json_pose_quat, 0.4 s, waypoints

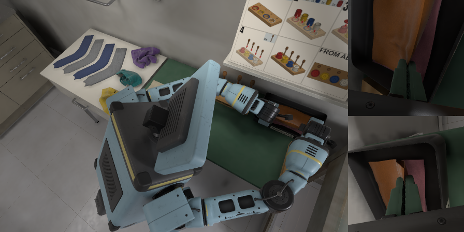R 777 -163 844, 44 27 -86, -73 -46 -51, 2. L 679 -8 845, 45 28 -85, -72 -45 -53, 2. Base. Camera 148 -361 1813, 9 51 -85, 90 -41 -15
{"right": {"position": [0.777, -0.163, 0.844], "rotation": [0.232, -0.843, 0.467, -0.131], "gripper": 0.002}, "left": {"position": [0.679, -0.008, 0.845], "rotation": [0.240, -0.840, 0.469, -0.133], "gripper": 0.002}, "base": [0.000, 0.000, 0.000]}

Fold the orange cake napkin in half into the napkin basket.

{"right": {"position": [0.774, -0.165, 0.838], "rotation": [0.223, -0.846, 0.468, -0.128], "gripper": 0.000}, "left": {"position": [0.676, -0.010, 0.840], "rotation": [0.231, -0.842, 0.470, -0.129], "gripper": 0.000}}
